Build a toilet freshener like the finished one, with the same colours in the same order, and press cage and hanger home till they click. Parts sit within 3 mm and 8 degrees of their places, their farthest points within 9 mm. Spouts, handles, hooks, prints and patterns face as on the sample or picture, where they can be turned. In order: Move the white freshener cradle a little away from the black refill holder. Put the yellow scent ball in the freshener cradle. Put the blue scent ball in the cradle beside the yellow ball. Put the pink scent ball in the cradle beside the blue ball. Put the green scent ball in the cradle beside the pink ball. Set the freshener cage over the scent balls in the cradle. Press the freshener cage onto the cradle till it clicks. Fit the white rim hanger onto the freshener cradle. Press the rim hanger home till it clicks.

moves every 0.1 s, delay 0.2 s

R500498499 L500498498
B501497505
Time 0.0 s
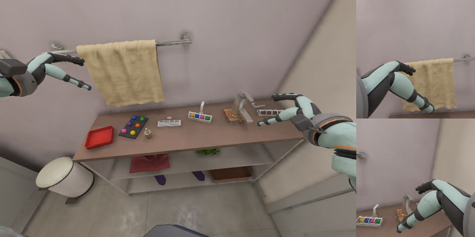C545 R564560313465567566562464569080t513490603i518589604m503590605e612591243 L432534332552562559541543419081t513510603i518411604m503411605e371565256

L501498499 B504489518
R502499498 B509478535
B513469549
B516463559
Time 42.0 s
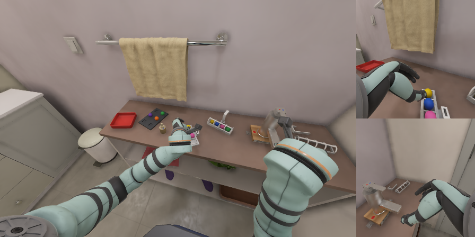C545 R583584296519571568596501471039t512503605i513575605m505536562e556620241 L501610351547569555564516425031t513482604i518439605m503439606e434616280

L463499529501506499500e457479509
L463502529501506499500e460477507
L464504528501505499500e463477504
L467507525501505500500e470479502
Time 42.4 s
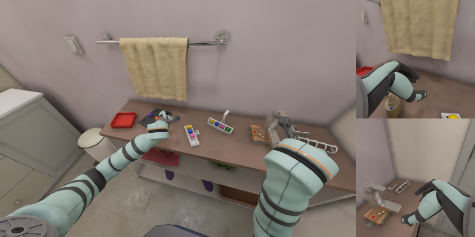C545 R583584296519571568596501471039t512503605i513575605m505536562e556620241 L487610363552568552558516420031t513482604i518439605m503439606e420609283

L471508522501505500500e477483501
L477508518501504499500e484487501
L482508514501503499500e490490501
L487506510500502500500
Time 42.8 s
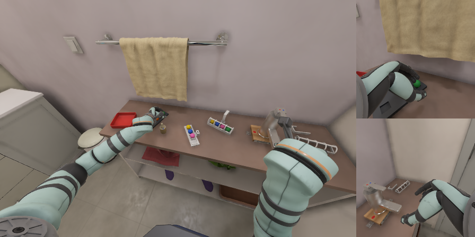C545 R583584296520571568596501471039t512503605i513575605m505536562e556619241 L473614374557567549552517416031t513482604i518439605m503439606e406600284

L490503507500501500500
L495501503
hold
hold
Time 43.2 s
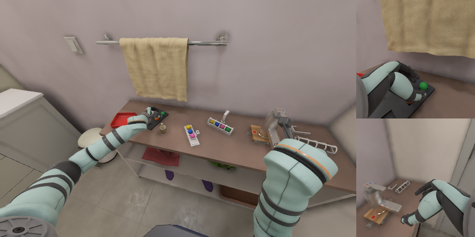C545 R583584296520571568596501471039t512503605i513575605m505536562e556620241 L467617379559566547550517415031t513482604i518439605m503439606e402597284

hold
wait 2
L503499504
L505500509
L507503514500501501500
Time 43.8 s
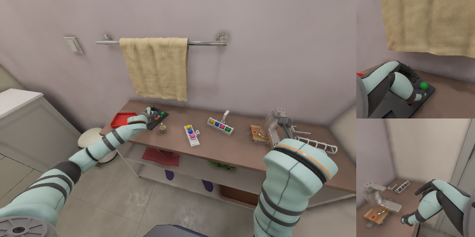C545 R583584296520571568596501471039t512503605i513575605m505536562e556620241 L467617379558566547550517415031t513482604i518439605m503439606e402597284

L507507517
L505509513
L503510506
L501507501
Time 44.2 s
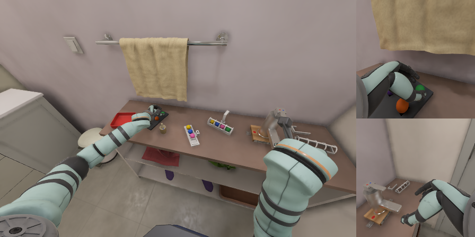C545 R583584296520571568596501471039t512503605i513575605m505536562e556620241 L470620386558566546549517414031t513482604i518439605m503439606e407597288

L501504499
hold
hold
L500498499
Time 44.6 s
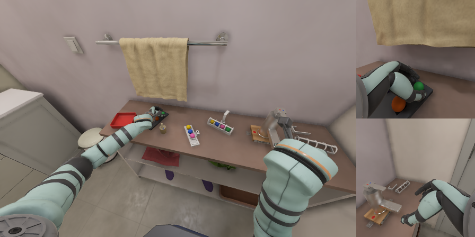C545 R583584296520571568596501471039t512503605i513575605m505536562e556620241 L471624387558567547549517414031t513482604i518439605m503439606e410598289

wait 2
Lt500496500i500504500m500506499
hold
Lt500496500m500505500
Lt500497500i500504500m500504500
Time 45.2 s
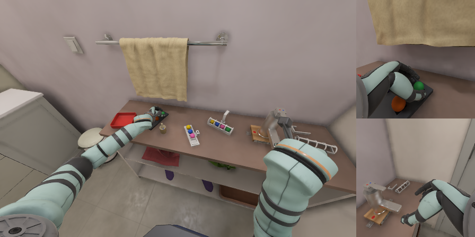C545 R583584296520571568596501471039t512503605i513575605m505536562e556620241 L470624387558567547549517414027t513481604i518441605m503442605e410598288

Lt500497500m500505500
Lt500502500i500504500m500499500
Li500504500
Li500504500
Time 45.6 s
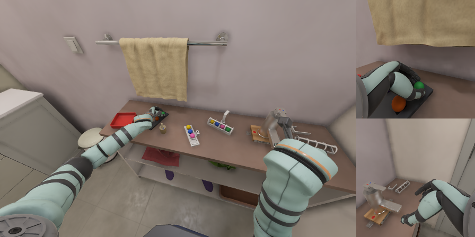C545 R583584296520571568596501471039t512503605i513575605m505536562e556620241 L470624387558567547549517414021t513479604i518446605m503445606e410598288

Li500502500
Lt500495499m500502499
Lt500494499m500503499
hold
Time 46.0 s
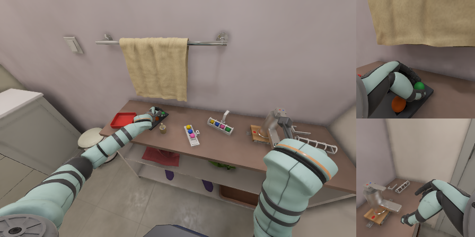C545 R583584296520571568596501471039t512503605i513575605m505536562e556620241 L470624387558567547549517414022t513480604i518448605m503443605e410598289

L501495499i499503499
L501489499t500495500m500502500
L502481497t501494499i500504498e496492505
L504474494500499500500e495491505
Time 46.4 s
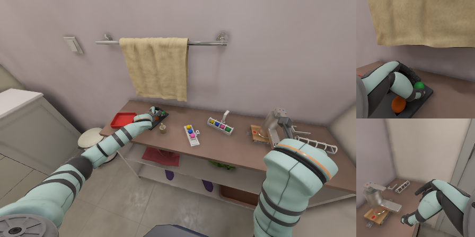C545 R583584296520571568596501471039t512503605i513575605m505536562e556620241 L471623387558567547549517414019t513478604i518448605m503445605e410598289

L511473486500498500500t501493499i500505499m501504499
L521476475500497501500
L528481467499496501500t500493499
L531486463499495501500t500491498i499505499e520518496
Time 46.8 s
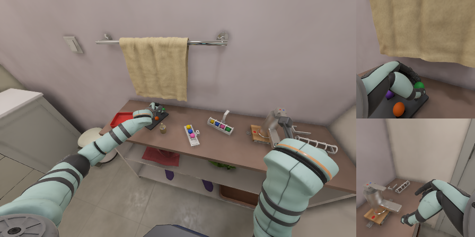C545 R583584296520571568596501471039t512503605i513575605m505536562e556619241 L475612381557567548551517416018t513478605i518449605m504446605e409597289

L533491462500495501500t500490497i499506498m500504499e525520495
L533495462500495501500t501489497e530523493
L533497461499495501500m500505498e534524491
L533499461499494500500e537523488
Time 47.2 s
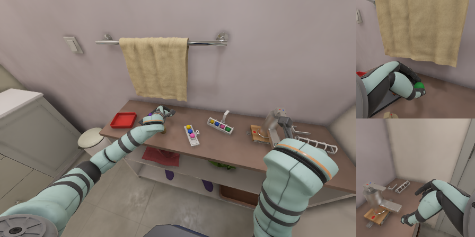C545 R583584296520571568596501471039t512503605i513575605m505536562e556620241 L487608367552568551557517419017t513477604i517450605m504446605e416603287

L533502461499494500500e539521485
L533503461499495501500e540519483
L532506463499495501500e538517481
L530510465500495501500e534514480
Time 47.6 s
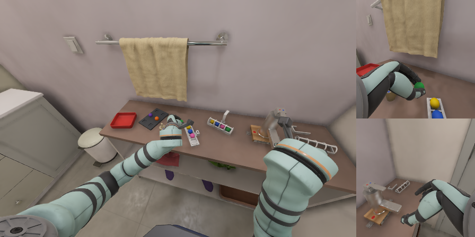C545 R583584296520571568596501471039t512503605i513575605m505536562e556620241 L501609351548569555563516424017t513477604i517450605m503446605e431614282

L525513470500496500500e526511482
L518517477499497500500e517508485
L511519485e507505489
L506518492e500502495
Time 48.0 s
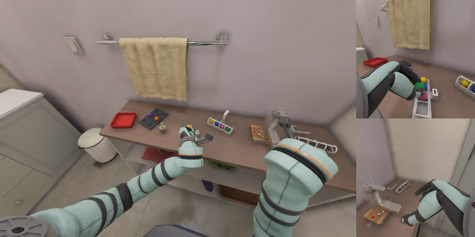C545 R583584296519571568596501471039t512503605i513575605m505536562e556619241 L512614337543570557568516429017t513477604i517450605m503446605e445620273

L502515497500500500500
L500509499
L499504499
hold
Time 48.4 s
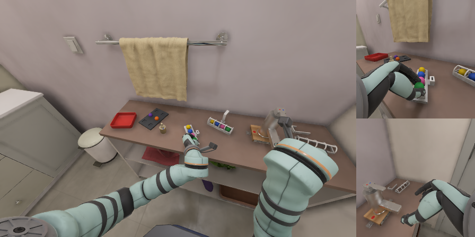C545 R583584296519571568596501471039t512503605i513575605m505536562e556620241 L515622334542570558569517429017t513477604i517450605m503446605e447622270

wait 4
Ri500501500m500500501
Rt501497500i501505501m499501510
Rt500492500i503509500m499508527
Rt500488499i504511499m498532539
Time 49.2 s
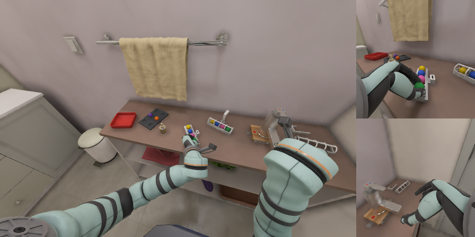C545 R583584296519571568596501471040t512503605i513576605m505536563e556620241 L515623334542570557569516429017t513477604i517450605m503446605e446622269

Rt500489498i504509498m499550531
Rm499544515
Rm500523501
Rm500509499 Lt500490497i500505498
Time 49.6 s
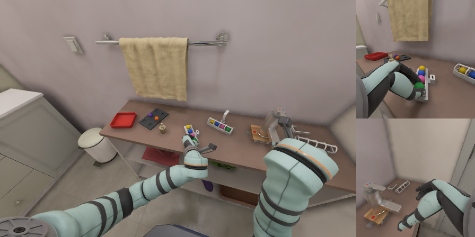C545 R583584296519571568596501471077t512491604i517588604m504574606e556620241 L515623334542570557569516429017t513477604i517450605m503446605e446622269

hold
hold
Rm500501500
hold
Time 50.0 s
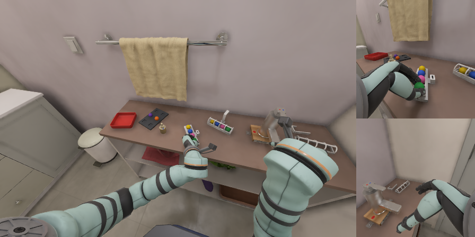C545 R583584296519571568596501471080t513489603i518589604m503589605e556620241 L515623334542570557569516429017t513477604i518450605m503446605e446622269

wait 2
R505501500t500505501i500495501m500498500 Lt500491498i500504499
R512503502500501500500t500507502i500494502m500499500 L500498500t500496499i500502499m500502499
R519507504t500504501i500497501m500496500 L500493500t500501500i500499500m500499500
R526510505500502500500e520504491 L499486499t500501500m500499500
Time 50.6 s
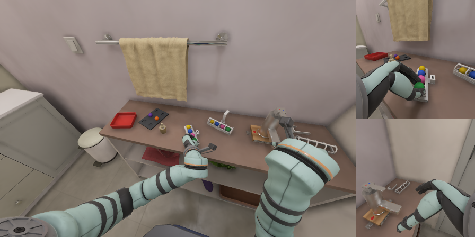C545 R585584297520571568596501471080t513492604i518587605m503589605e557620241 L515623334542570557569516429017t513477604i518450605m503446605e446622269

R534514507501502500500m500497500e522504488 L497478499500499500500t500502500i500498500m500498500
R539516509501502499500 L493472499500498500500t500502500i500498500m500498500
R542517509501503499500 L486466498500497500500t500504500i500495500m500495500e508499501
R544518509501503500500 L480462497500496500500t500502500i500493500m500496500e508499500
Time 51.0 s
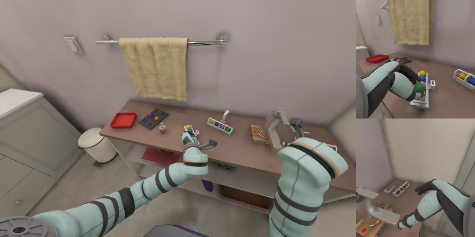C545 R598590300521571567595501469078t513494604i518585605m504585605e565621237 L514616334542570558570516430021t512479604i518448605m503444605e448622270

R544517509501502500500e529497487 L473462496501494500500e509500497
R543517509501502500500e526496488 L468464495501493500500e509501496
R543517510501503500500e529493489 L465467494500493500500i500498500e508500496
R543518510501503500500e531490490 L463471494500492500500e508500497
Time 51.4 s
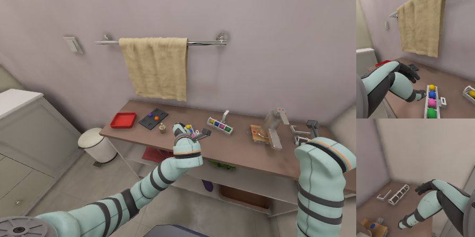C545 R617599305524570567594501465078t513494604i518585605m504585605e579621231 L503600333538570560574516435029t512482604i518441605m503440605e451622269

R543518510501503499500e530489491 L464475494501491500500e508500498
R543517509501503499500e527488493 L466478495500491501500e508499500
R540516508501502500500e523487496 L470481496500492501500
R535514508501502500500e520488498 L475484496501494500500
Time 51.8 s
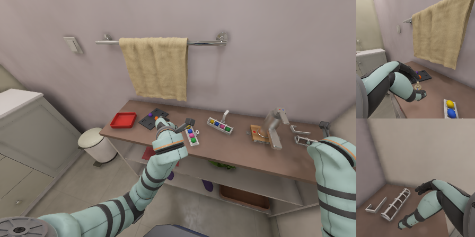C545 R636607309527570566592501461078t513494604i518585605m504585605e592617227 L488588331531570564581516444030t512482604i518440605m503440605e455622267

R529511506 L480488496501495500500
R523508505501501500500 L486491498500496500500
R517506504501501500500 L492494499
R512504502
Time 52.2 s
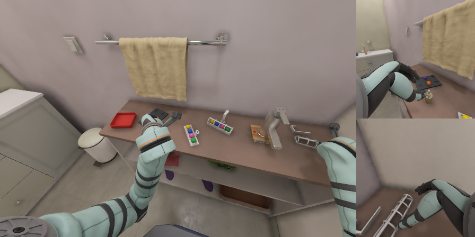C545 R652614313529569567591502458078t513494604i518585605m504585605e602611226 L477582329526570567586516451030t512482604i518440605m503440605e458621268

R505501501500501499500
hold
hold
hold
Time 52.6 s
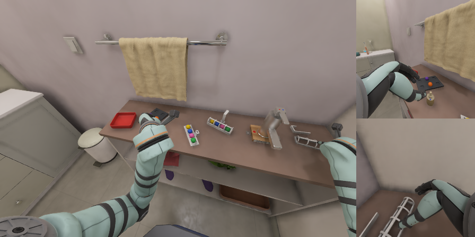C545 R656616314530569566590502457078t513494604i518585605m504585605e603610226 L477582329525570567586516451030t512482604i518440605m503440605e458621268

R499498499
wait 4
R498497500 L498499499
R497497500
L498499499
hold
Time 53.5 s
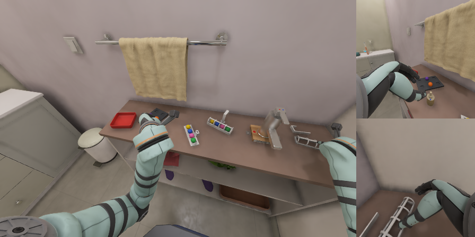C545 R655616314530569566590502457078t513494604i518585605m504585605e603610227 L476582329525570567586516451030t512482604i518440605m503440605e458621268

hold
R501505502
R503512505
R503515506 L499499500
R503514507e503495504
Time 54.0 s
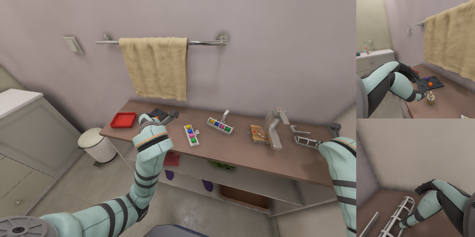C545 R656618315530569566590502457078t513494604i518585605m504585605e603610227 L476582329525570567586516451030t512482604i518440605m503440605e458621268

R502509506
R501505504
hold
hold
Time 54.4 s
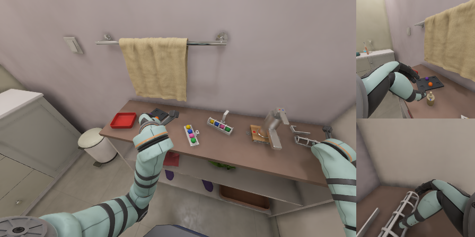C545 R657624318530569566590501457078t513494604i518585605m504585605e604609228 L476582330525570567586516451030t512482604i518440605m503440605e458621267

hold
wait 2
Rt500505500i500494500m500495500
hold
Rt500505500m500495500
